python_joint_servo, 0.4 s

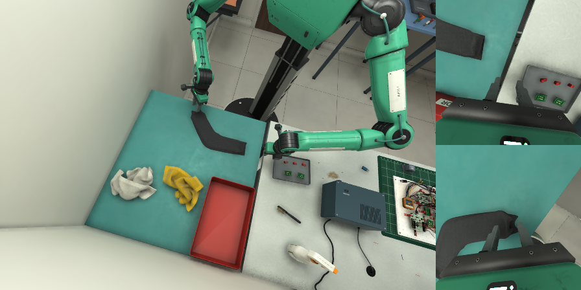R joints 26 34 -60 99 27 -76 76, 520 -173 69, 26 -1 -97, -34 -94 -8, 40. L joints 33 54 -62 105 -119 78 -95, 463 301 125, -7 -7 -100, -63 77 -1, 36. Torso joints 882. Base. Camera 930 271 1020, -32 -19 -93, -69 71 10
right.servo_j([0.459, 0.586, -1.042, 1.723, 0.467, -1.330, 1.320])
right.gripper.move(0.040)
left.servo_j([0.579, 0.948, -1.083, 1.837, -2.085, 1.359, -1.665])
left.gripper.move(0.036)
torso.move(0.882)
base.move(0.000, 0.000, 0.000)

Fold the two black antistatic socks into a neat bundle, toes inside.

right.servo_j([0.435, 0.549, -1.050, 1.618, 0.429, -1.246, 1.310])
right.gripper.move(0.044)
